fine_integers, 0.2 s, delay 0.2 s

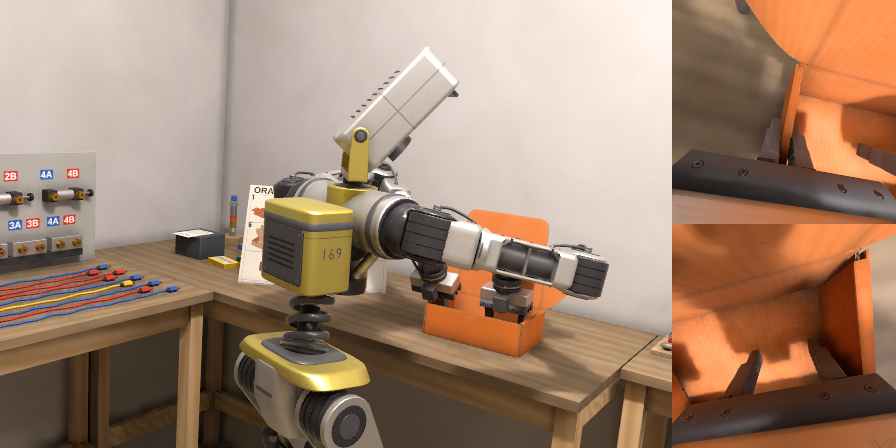R 439 -106 16, 14 5 -99, 32 -95 0, 64. L 389 55 39, 50 18 -85, 33 -94 -1, 11. Base. Camera -888 -1147 538, 60 78 -17, 80 -60 7
43912,-10590,1598,-30683,-5107,-2266,6370,38940,5501,3882,-28840,-4807,-8206,1127,0,0,0

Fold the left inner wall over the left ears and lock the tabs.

43837,-10624,468,-30719,-5122,-2141,6431,39058,5538,1810,-28759,-4664,-7978,818,-12,-3,-1
